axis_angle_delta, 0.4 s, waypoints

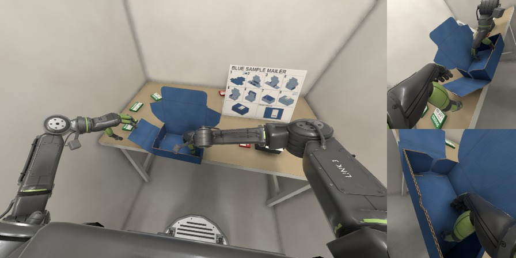R 465 76 16, 0 1 -100, 84 54 1, 70, tips 15 3 124, 20 89 125, 3 89 124, -12 90 122, -28 92 108. L 439 356 131, 27 -28 -92, -64 67 -39, 70, tips 15 -5 125, 21 -89 125, 4 -89 125, -12 -90 122, -27 -91 108. Base. Head 7 49. Camera 96 11 585, 66 8 -75, 12 -99 0

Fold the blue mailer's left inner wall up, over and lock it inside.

right position: -0.4 -0.3 -1.6; rotation: -0.59 0.78 0.22 1.1; gripper: 6.8; thumb: 0.0 0.2 0.0; index: 0.1 -0.1 0.0; middle: 0.1 -0.1 0.1; little: -0.1 0.1 0.0
left position: 0.7 1.0 -0.4; rotation: -0.86 -0.47 0.18 1.0; gripper: 6.5; thumb: 0.0 -0.4 0.0; index: 0.0 0.5 0.0; middle: 0.0 0.5 0.0; ring: 0.0 0.5 0.0; little: 0.0 0.4 0.1
